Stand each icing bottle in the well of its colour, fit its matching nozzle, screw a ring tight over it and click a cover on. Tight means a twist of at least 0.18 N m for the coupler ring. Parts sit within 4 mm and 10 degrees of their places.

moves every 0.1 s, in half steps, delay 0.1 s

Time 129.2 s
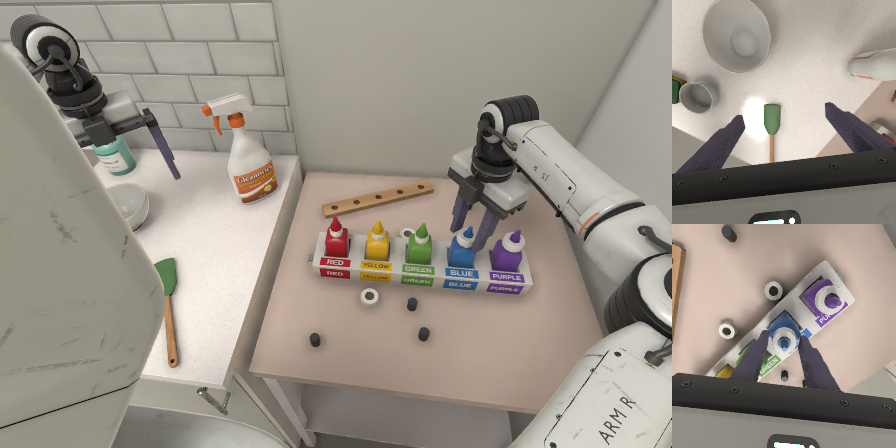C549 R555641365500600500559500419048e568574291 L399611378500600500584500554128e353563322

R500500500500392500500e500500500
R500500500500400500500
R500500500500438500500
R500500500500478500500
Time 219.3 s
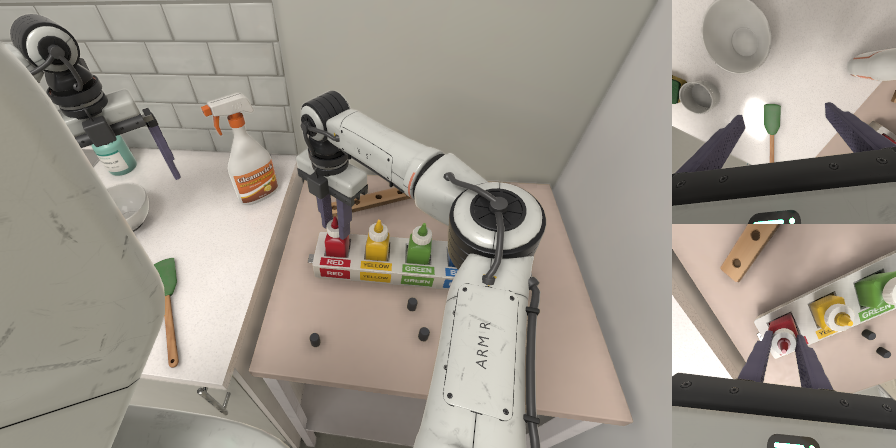C549 R490642375500600500567500426036e534572314 L399611378500600500584500554128e353563322

R498500501501608502500
R498500501501608502500
R498500501501606502500
R498500501501606502500
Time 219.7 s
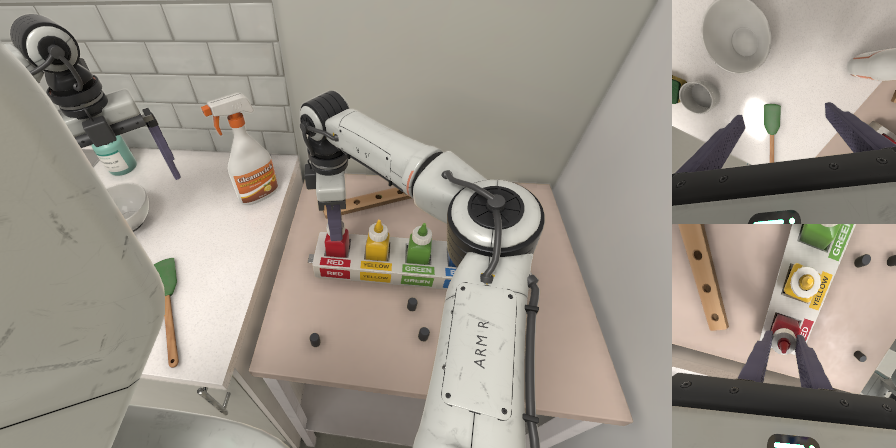C549 R490642375501600500492500400036e534572314 L399611378500600500584500554128e353563322

R498500501501608502500
R498500501500608500500e494486499
R498500501500608500500
R497500499501606502500
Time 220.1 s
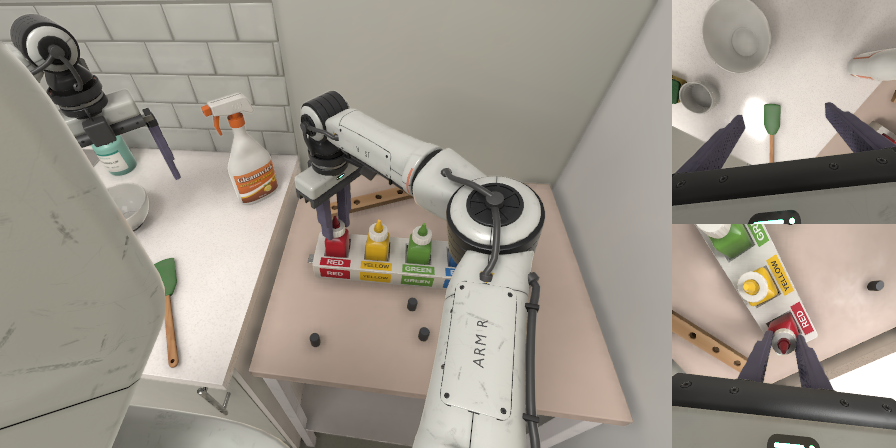C549 R490642375501600500422500437036e533570314 L399611378500600500584500554128e353563322

R499500498501606502500
R499500498501608502500
R498498501500608500500
R498498501498600501500
